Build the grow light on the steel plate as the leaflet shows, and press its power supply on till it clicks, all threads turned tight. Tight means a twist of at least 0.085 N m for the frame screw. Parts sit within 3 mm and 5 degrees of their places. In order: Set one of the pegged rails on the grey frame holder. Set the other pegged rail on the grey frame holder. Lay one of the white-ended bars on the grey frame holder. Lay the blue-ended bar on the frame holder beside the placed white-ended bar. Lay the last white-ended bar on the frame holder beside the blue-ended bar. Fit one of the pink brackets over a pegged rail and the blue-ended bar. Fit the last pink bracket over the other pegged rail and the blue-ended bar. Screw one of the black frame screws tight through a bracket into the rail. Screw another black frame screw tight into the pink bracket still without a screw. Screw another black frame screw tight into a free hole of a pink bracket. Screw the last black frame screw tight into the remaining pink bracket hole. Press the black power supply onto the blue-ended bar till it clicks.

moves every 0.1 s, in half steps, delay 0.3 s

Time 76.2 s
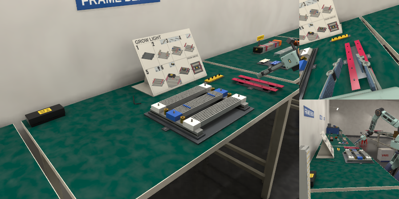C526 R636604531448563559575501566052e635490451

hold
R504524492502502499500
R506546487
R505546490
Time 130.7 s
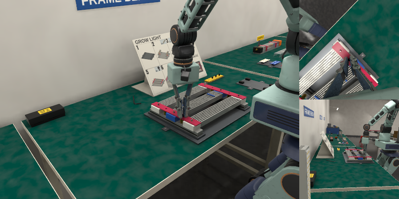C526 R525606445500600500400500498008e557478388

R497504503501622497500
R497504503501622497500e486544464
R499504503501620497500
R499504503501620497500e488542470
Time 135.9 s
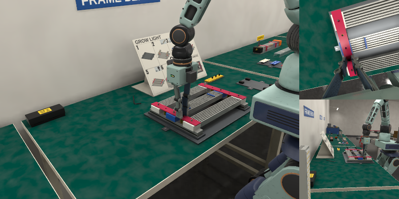C526 R524606445499600501575500566012e568462426

hold
R502502499499526498500
R502502499499574498500e492504475
R502502499499608498500
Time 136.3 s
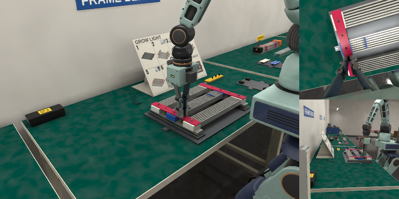C526 R524606445500600501576500565008e567462426

R499502498501620497500
R499502498501620497500e486508458
R499502498501618497500
R497502499501620497500
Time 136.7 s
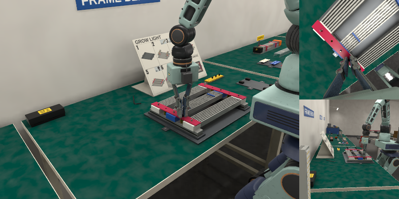C526 R524606445500600500600500501008e566463420

R497502499499620498500e485514459
R497502499499620498500
R496502499501620497500
R496502499501620497500e483520455
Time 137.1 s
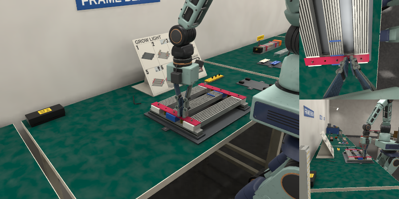C526 R525606445500600500564500423008e563465412

R494502500500620500500
R494502502502620499500e483524455
R494502502501618497500
R494504502501620497500e483532453
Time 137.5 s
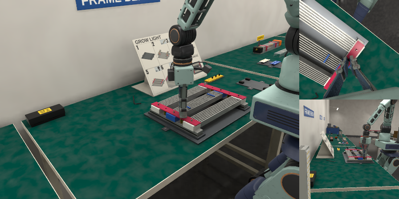C526 R525606445500600499479499402008e561469403

R495504504502620499500
R495504504502620499500e485534452
R495504504502620499500
R497504505504618499500e485538454
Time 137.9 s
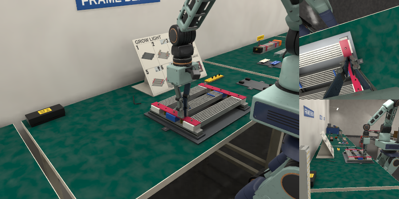C526 R525606445500600499411500455008e558475393

R497504505501620497500
R497504505501620497500e485542459
R497504505501620497500
R499504504501620497500e486542464
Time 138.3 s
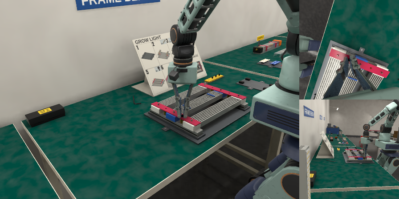C526 R524606445499600499414500552008e555482384

R499504504501620497500
R499504504501620497500e488542470
R499504504501618497500
R501504502501618496500e489542474
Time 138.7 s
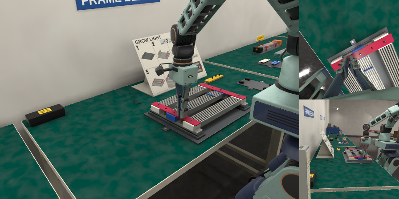C526 R524606445499600500477500597008e553490376

R501504502501620497500
R501504502501594497500
R498504501499546498500
R498504501
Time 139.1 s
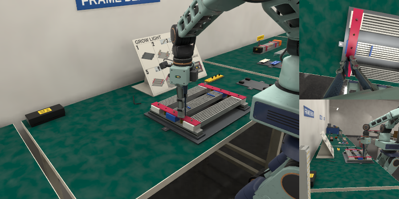C526 R524606445499600500561500580008e552498371

R498504501500502500500
hold
R500504500500502500510
hold
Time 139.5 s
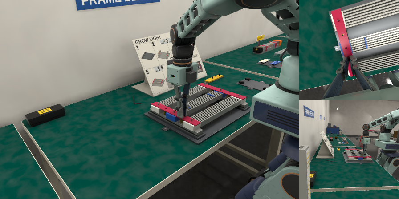C526 R524606445500600500575500566008e551499370

hold
hold
R500502500500474500500e500500500
R500498500500430500500
R498496501501398502500e507472515
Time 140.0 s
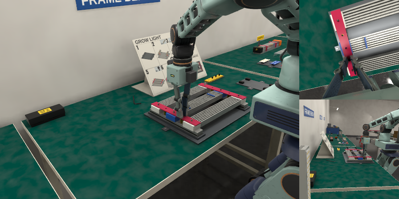C526 R524606445500600500576500565017e551499370

R498496501499388503500
R502498499501388502500
R500500500501390502500e510466524
R500500500500390500500
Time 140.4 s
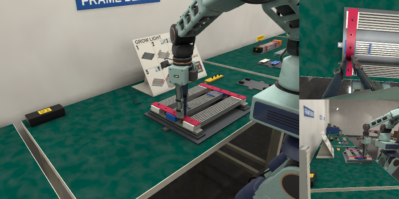C526 R524605445500600500530500595018e552494373

R500500500498388501500e507468529
R500500500499390503500
R500500500499390503500
R500498500501388502500e511466534
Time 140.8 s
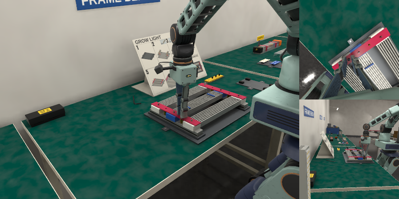C526 R524605445500600500449500586018e554486379

R500498500501390502500
R501500497499390503500e512470536
R500500500498390501500
R500500500500390500500
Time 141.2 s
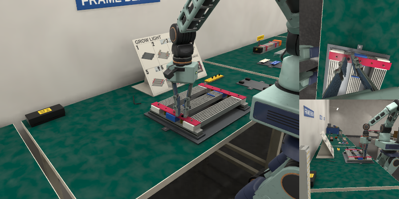C526 R524605445500600500400500509018e557478387

R500500500501390502500e513472540
R502500499499388503500
R502500499498388501500
R500502500500390500500e510482537
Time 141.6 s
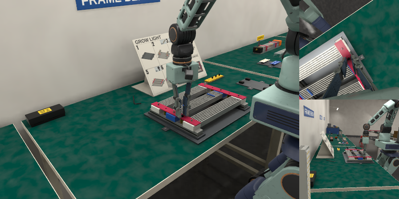C526 R524605445500600500419500441018e559472396

R498506501501390502500
R500508500499416503500e503492528
R500506500498460501500e500498513
R499506498499490498482
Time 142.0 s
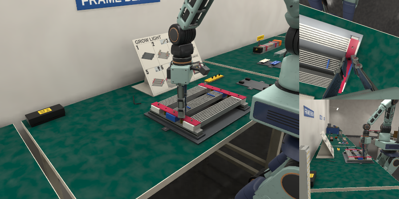C526 R524606445501600500491500400018e562467405

hold
hold
R498504501
hold
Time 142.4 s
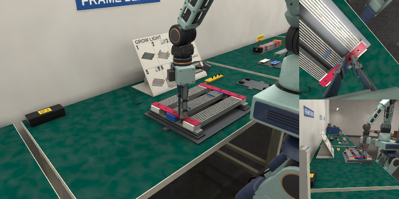C526 R524606445501600500519500402009e562467406

hold
R498504501500524500500
R498504501500562500500
R498504501502590499500e487516466
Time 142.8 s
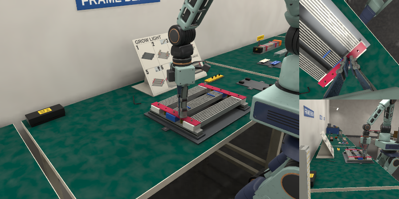C526 R524606445501600500519500402008e562467407

R498504501502600499500
R498504501501602497500e485524459
R498504501501602497500
R498506501502602499500e484528457
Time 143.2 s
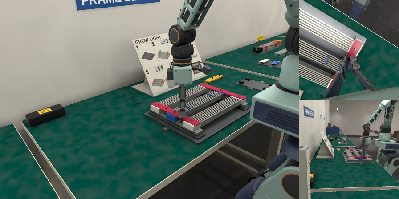C526 R525606445500600500464500407008e560469401

R498506501502602499500
R498506501501602497500
R496506501501602497500e485534461
R498506501502578499500
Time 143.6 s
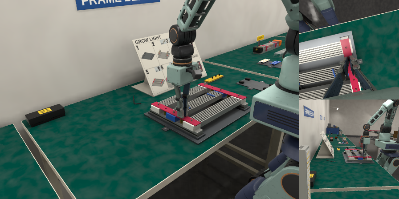C526 R525606445500600499411499455009e558474393

R498506501500540500500
hold
R497506499500504500500
hold
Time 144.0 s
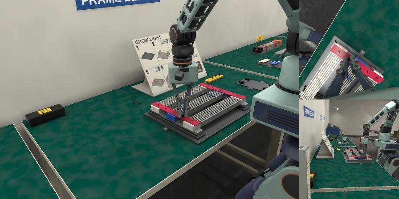C526 R525606445500600500400500504008e556478388

hold
R498506501500546500500e491520480
R498506501502592499500
R496508499501610497500
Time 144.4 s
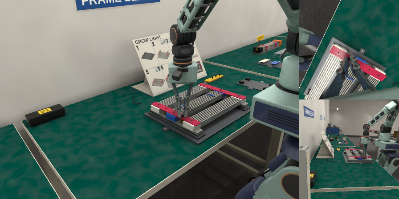C526 R525606445500600499400500507008e556478388

R496508499501612497500e484542463
R496508501502614499500e485544461
R496508501502604499500e488540468
R497508503500568500500
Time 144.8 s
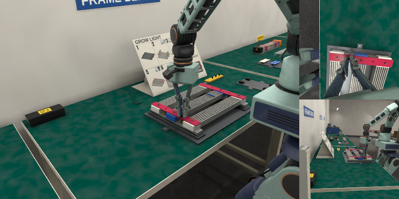C526 R525606445500600499430501571009e554485381

hold
hold
hold
R499508503502502499510
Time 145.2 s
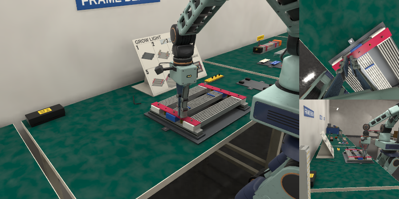C526 R525606445500600499472501596008e553489377

hold
hold
hold
hold
hold
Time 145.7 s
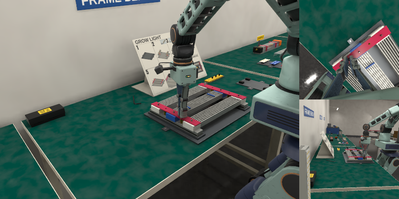C526 R525606445500600500472500596008e553489377

hold
hold
R500496500
R500474500
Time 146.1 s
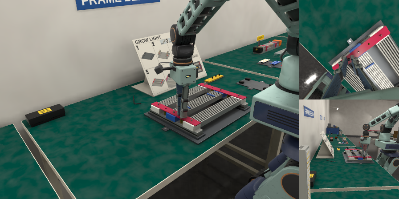C526 R524606445500600500472500596017e553489377

R507456521500486500500
R522452554501462502500
R535466581499444503503e493460570
R543484595498434501500e482466588
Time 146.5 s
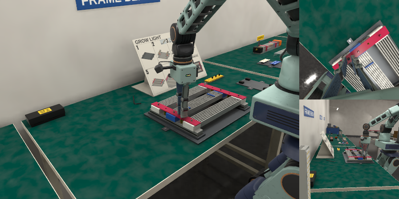C526 R525602446500600500471500596018e555486378

R545496599500428500500e481470599
R544498597501428502500e486474599
R544500597501428502500
R545500599503428501500
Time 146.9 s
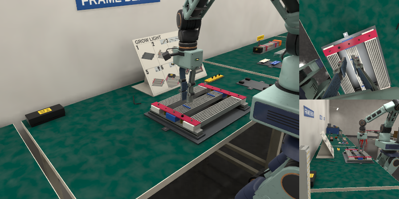C526 R534596466500600499428500570021e553478396

R543500600503430501500
R544500597501430502500
R545500599503428501500
R545500599503430501500e510504589
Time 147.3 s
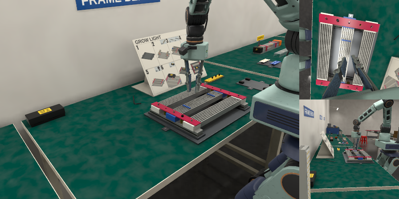C526 R543596488500600499403500523021e551474419

R544500597503430501500e511510587
R545500599503428501500e518512589
R545500599503428501500
R544500597503430501500
